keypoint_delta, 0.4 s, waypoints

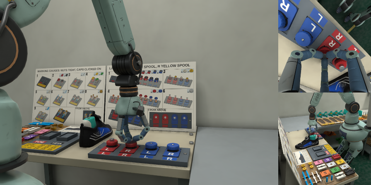R -34 226 691, 1 100 1, -99 1 13, 10, tips 0 -13 132, 12 6 133, -11 6 132. Base. Camera 265, 0 10 100, 100 4 0

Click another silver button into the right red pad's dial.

R500499500490501501510501499t500507496i490494493m509495494 B500500500
